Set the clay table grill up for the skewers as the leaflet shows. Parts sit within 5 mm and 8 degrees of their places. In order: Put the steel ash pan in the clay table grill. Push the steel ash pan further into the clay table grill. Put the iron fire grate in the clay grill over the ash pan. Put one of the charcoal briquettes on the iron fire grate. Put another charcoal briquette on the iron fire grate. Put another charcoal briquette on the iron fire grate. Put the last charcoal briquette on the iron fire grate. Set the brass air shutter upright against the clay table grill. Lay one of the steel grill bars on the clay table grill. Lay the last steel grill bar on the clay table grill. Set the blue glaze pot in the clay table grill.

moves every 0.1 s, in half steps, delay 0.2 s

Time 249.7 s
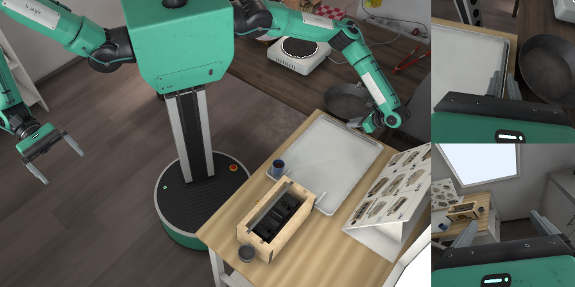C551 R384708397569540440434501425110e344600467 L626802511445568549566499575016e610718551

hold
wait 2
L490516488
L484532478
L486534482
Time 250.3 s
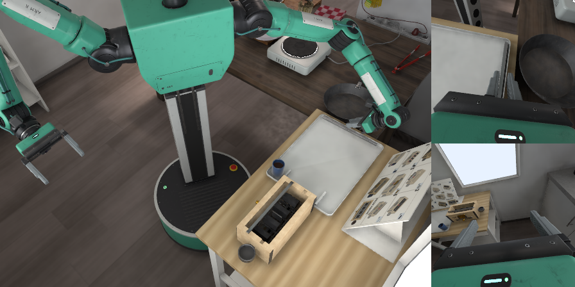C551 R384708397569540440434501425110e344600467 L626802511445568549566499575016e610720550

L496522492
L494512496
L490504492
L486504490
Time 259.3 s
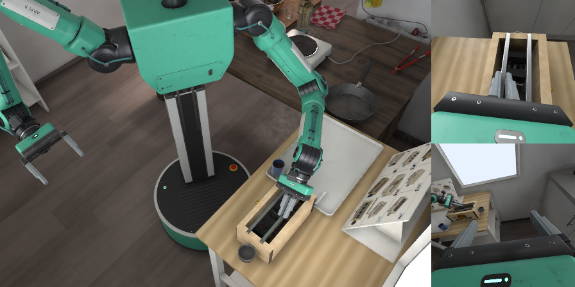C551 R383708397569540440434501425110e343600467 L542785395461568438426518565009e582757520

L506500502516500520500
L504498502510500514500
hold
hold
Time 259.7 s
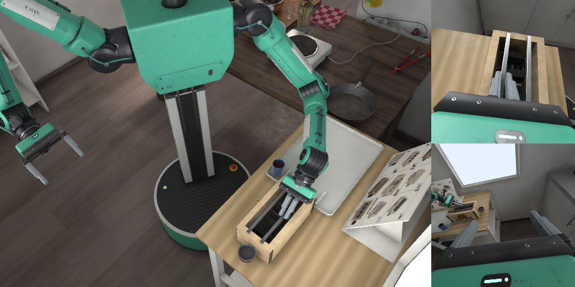C551 R383708397569540440434501425110e343600467 L542786395452569445425501566009e583757517

L500498502500500500514
L500498502500500500507
L500496502
L502482502
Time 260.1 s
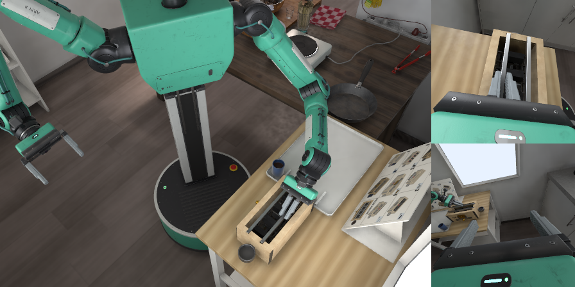C551 R383708397569540440434501425110e343600467 L542786395451569446425499566023e583757517

L502466506
L503454530502498498500
L503452558504498496500e533476541
L506462588504498496500
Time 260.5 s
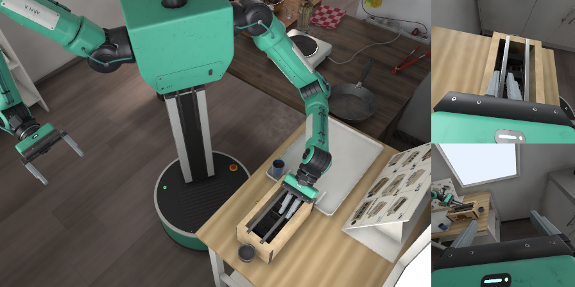C551 R383708397569540440434501425110e343600467 L543781396452569446425499566016e585755518

L508478604504496498500
L510490614506496498500
L508498614506496496500
L508506614506496496500
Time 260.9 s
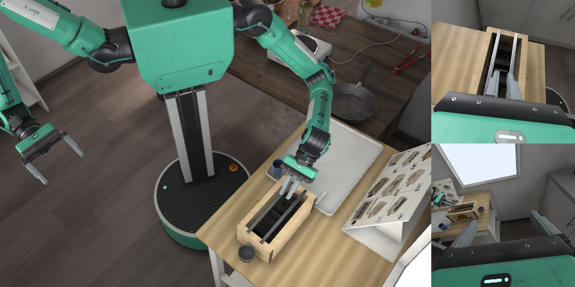C551 R384708397569540440434501425110e343600467 L544774414455572447423500564016e593748535

L508512612506496498500
L508514612506498498500
L508518610506498496500e518422596
L508524606506496496500e512420588
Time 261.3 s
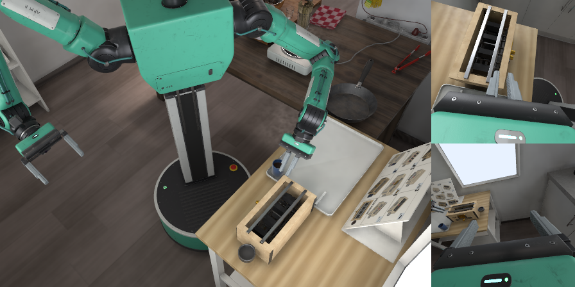C551 R384708397569540440434501425110e343600467 L547776438459575448421499561016e597736558

L508528596506496496500
L506530576506496496500
L503528552e477488546
L501518526e479506526
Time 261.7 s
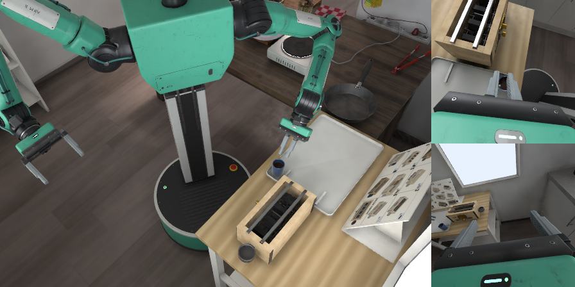C551 R384708397569540440434501425110e343600466 L549781459462578450420499560016e598722574

L500506510
hold
L500500502
L498502500500500498540
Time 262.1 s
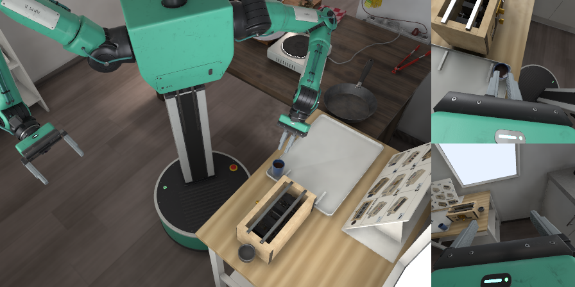C551 R384708397569540440434501425110e343600466 L549784464463579451419499559016e596722578

L494514490500500498540
L488526478500500500540
L487534474500500500540
L488534478500500500540
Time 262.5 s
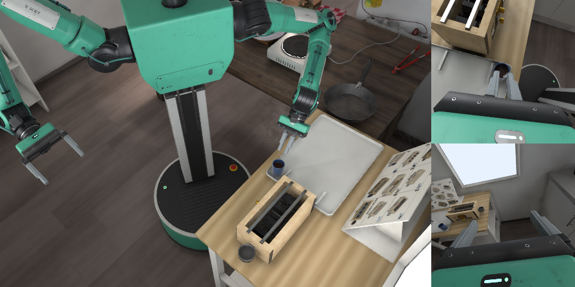C551 R384708397569540440434501425110e343600466 L548786462464579451419500559016e594727576

L490534486500500500540
L494534490500500498521
L496536496
L500536500
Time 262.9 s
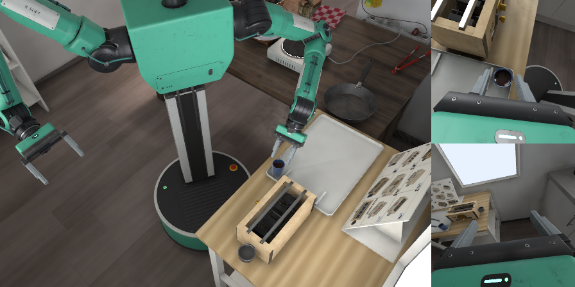C551 R384708397569540440434501425110e343600467 L546794458464579451419500559062e590735572

L500530504
L500524502
L500516502
L500510502
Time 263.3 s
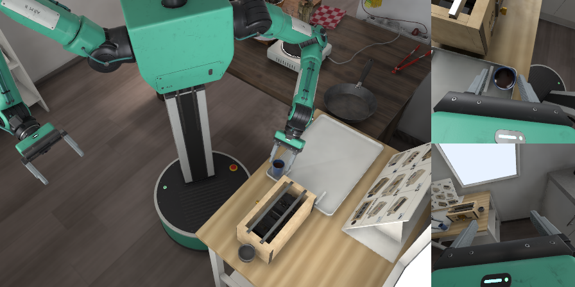C551 R384708397569540440434501425110e343600467 L546801457464580451419500559062e587738572

L500504502
hold
hold
L500498502500500500460
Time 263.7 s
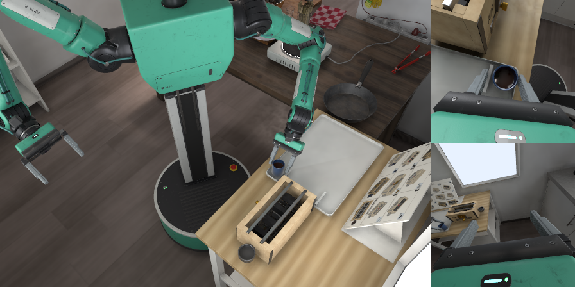C551 R384708397569540440434501425110e343600467 L546803457464580451419500559062e587739572

L500498502500500500460
L500498502500500500460
L500500502500500500490
L500496502500500500490
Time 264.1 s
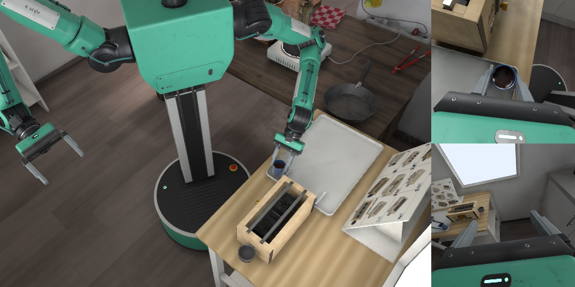C551 R384708397569540440434501425110e343600467 L546803457464580451419500559047e587739572

L500482502500500500490e510490500
L496464500e514486500
L476448500
L454438497500502500500e474526501
L439434473e450566477
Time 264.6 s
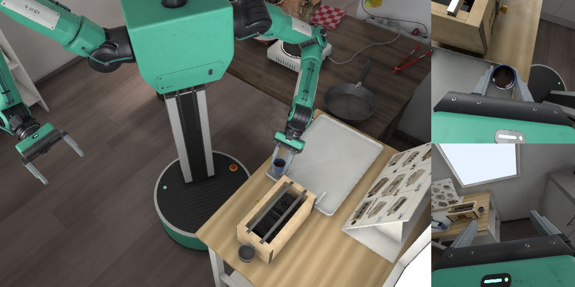C551 R384708397569540440434501425110e343600466 L545799457465580451419500559047e589737572

L437438443498504500500e431598443
L442446419e422610410
L448452409500504500500e428598387
L456458403e429584373
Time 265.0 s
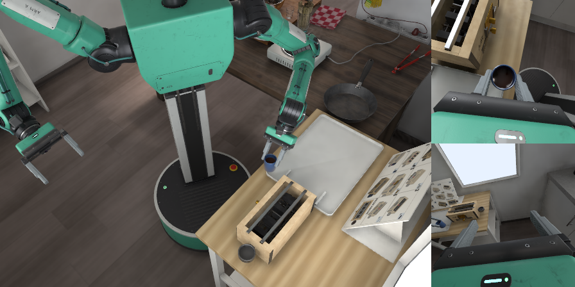C551 R383708397569540440434501425110e343600467 L533786449464580452420500561047e575755562

L460460401500502500500e433566369
L462464399498504500500e451546367
L468468399498504500500e473524371
L472472397e481510372
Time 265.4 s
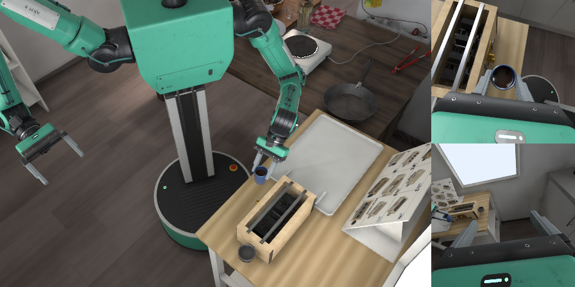C551 R383708397569540440434501425110e343600467 L523778428463580453422500562047e562769535

L476472394500502502500
L482478394500504500500
L488482394498504500500
L498488396
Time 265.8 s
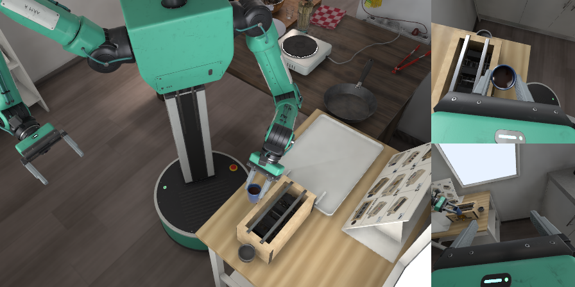C551 R383708397569540440434501425110e343600467 L517772406461580454423500564047e557770509

L508494402498502500500
L518502424
L525506447498502500500e507480458
L518506476e510488482
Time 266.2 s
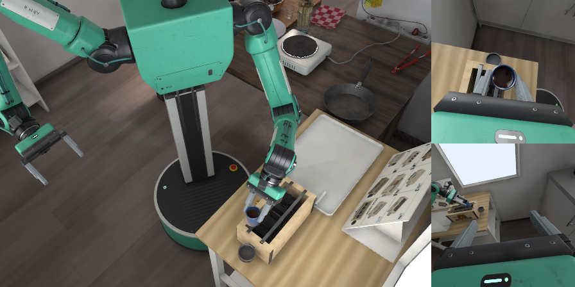C551 R383708397569540440434501425110e343600467 L516771384461580455425500566047e554766491

L510502496
hold
hold
L478498478
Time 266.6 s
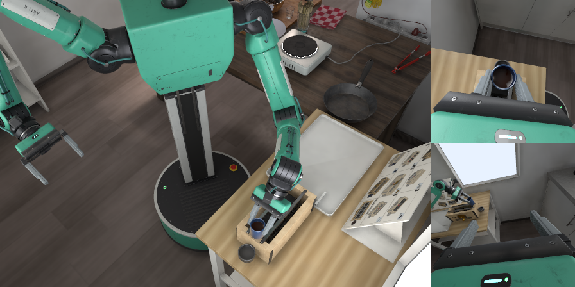C551 R383708397569540440434501425110e343600467 L519772379460580455425501566047e555764488

L457500457500500502500
L455516453
L467534465
L484550482
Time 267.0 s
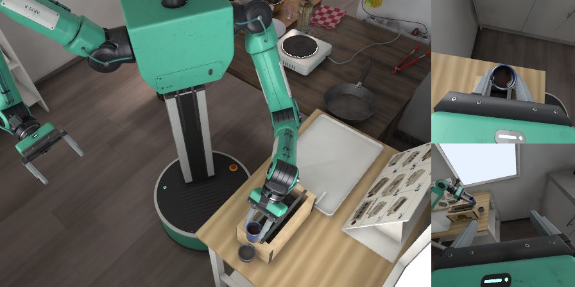C551 R383708397569540440434501425110e343600467 L513773373460579455425500566047e550763482

L498556498
L504552508
L504540510
L504528506e504502508
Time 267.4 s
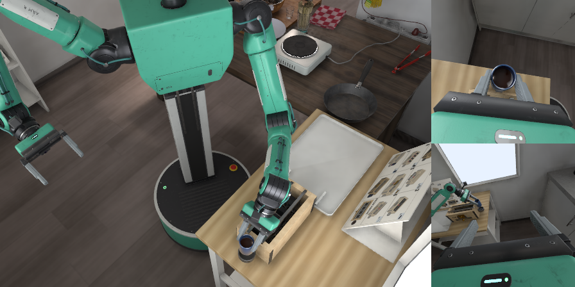C551 R383708397569540440434501425110e343600467 L510784369460579455425500566047e547765483

L502524504
L502520502
L502518504
L502512504
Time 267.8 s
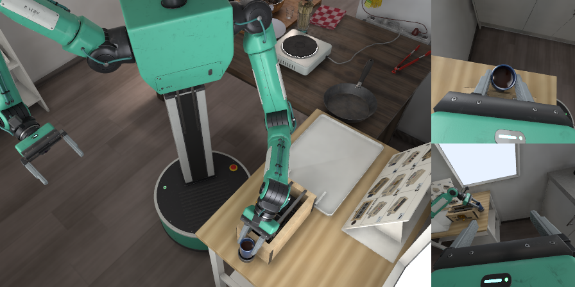C551 R383708397569540440434501425110e343600467 L510790370460579455425500566047e547765485

L502508504
L502504502
hold
hold
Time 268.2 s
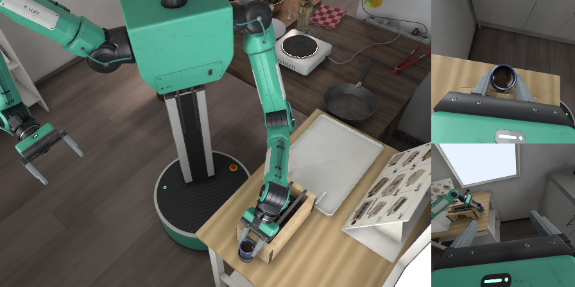C551 R383708397569540440434501425110e343600467 L510793370460579454425500566047e547766486

hold
L502500504500500500514
L502500504500500500511
hold
hold
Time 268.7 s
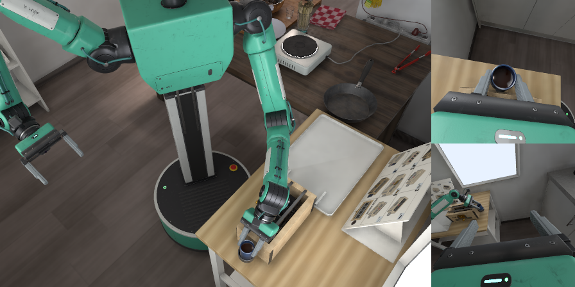C551 R383708397569540440434501425110e343600467 L510793370460580455425500566057e547766485

L500490504
L500474504
L502448504
L502428504
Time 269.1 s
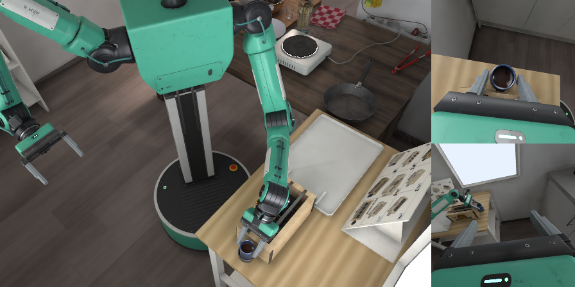C551 R383708397569540440434501425110e343600467 L510791370460580455425500566058e547765485

L500418518e516490488
L501416538e520496502
L503420558e520502518
L503430572e519506528
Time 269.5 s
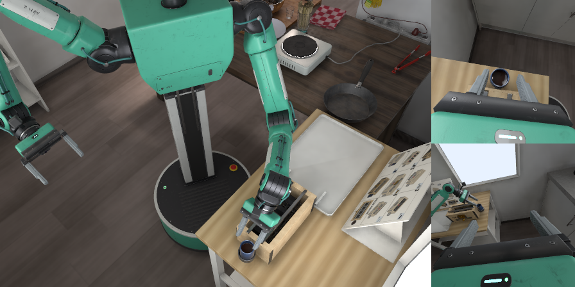C551 R383708397569540440434501425110e343600467 L510775374460580454425500566058e550764484

L504442580e519508536
L504452582e519510540
L501470572
L501490558
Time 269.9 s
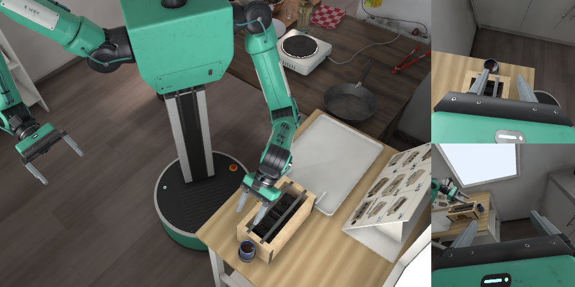C551 R383708397569540440434501425110e343600467 L511763389460579454425501566058e554766492

L503502538
L502502518
hold
hold
